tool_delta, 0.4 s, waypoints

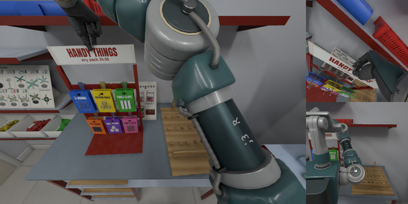R -240 77 440, 0 100 8, -2 -8 100, 0, tips 15 39 125, 24 52 126, 6 53 126, -10 42 58, -22 41 53. Base. Camera 626, 0 63 78, 100 0 0

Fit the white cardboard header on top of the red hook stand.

R501500502501499499500t502509498i498495498m500495498r500499501l500500500 B500500500
